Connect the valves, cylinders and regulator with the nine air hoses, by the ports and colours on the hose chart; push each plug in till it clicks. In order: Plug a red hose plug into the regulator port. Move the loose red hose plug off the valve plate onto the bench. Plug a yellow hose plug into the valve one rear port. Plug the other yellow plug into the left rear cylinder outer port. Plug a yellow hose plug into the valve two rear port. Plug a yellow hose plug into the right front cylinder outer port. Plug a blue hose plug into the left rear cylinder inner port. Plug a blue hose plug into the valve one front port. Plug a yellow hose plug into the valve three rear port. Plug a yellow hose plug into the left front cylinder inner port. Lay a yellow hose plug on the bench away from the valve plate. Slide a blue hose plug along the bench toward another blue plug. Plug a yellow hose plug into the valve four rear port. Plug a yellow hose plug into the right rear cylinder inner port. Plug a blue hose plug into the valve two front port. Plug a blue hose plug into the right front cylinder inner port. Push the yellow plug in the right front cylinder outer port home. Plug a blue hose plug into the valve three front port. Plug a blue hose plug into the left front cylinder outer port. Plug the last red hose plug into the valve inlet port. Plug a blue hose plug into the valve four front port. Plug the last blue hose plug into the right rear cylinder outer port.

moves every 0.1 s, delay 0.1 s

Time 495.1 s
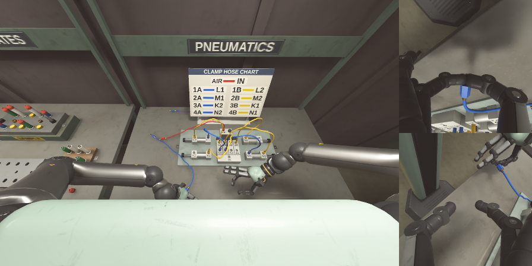C557 R546670279428559465437463568029t500476645i523603629m500523646r477603629e639569271 L485689276521597513424508564000t500509628i523422645m500494630r477415643e391605278 E500557

R479502492 L552496492505511500500e555523516
R479501492 L551496492505510500500e556521510
R478501491 L552496492505510499500
R478502490500500500500 L552496492505510499500
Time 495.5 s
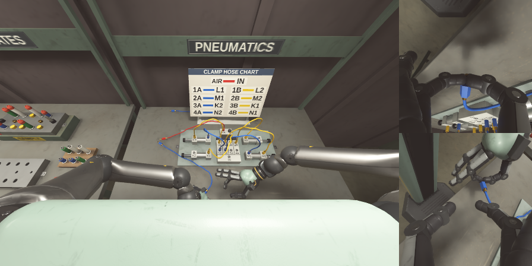C557 R537671276428559465437463568029t500476645i523603629m500523646r477603629e636573274 L508688274523596516434503575000t500509628i523422645m500494630r477415643e414615284 E500557

R482501493 L540497494504508500500
R491500496 L519498496502504500500
hold
hold
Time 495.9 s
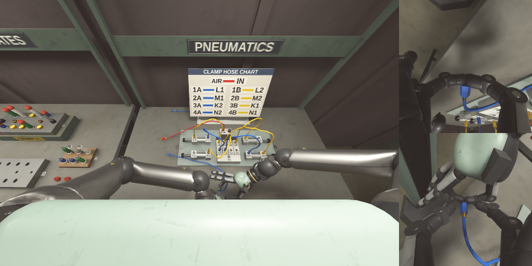C557 R531672274427559465437463568029t500476645i523603629m500523646r477603629e633576276 L521688272525595518442500581000t500509628i523422645m500494630r477415643e431620285 E500557

hold
hold
hold
R499500500 L499499499
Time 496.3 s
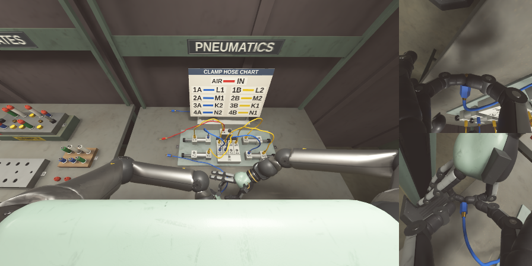C557 R531672274427559465437463568029t500476645i523603629m500523646r477603629e634576276 L521688272525595518442500581000t500509628i523422645m500494630r477415643e431620285 E500557

hold
hold
hold
hold
